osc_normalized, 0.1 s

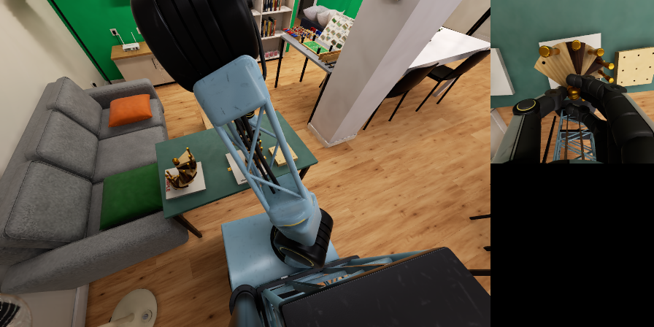R 578 26 977, 0 1 -100, -6 -100 -1, 22, tips 0 -20 177, 30 -2 169, 0 25 177, -30 -2 169. Base. Camera 9 187 1638, 54 -14 -83, -25 -97 0

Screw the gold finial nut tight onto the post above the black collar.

[0.000, 0.002, -0.003, -0.005, 0.002, -0.293, 0.91, 0.000, 0.000, 0.000, 0.000, 0.000, 0.000, 0.000, 0.000, 0.000, 0.000, 0.000, 0.000, 0.000, 0.000, 0.000]
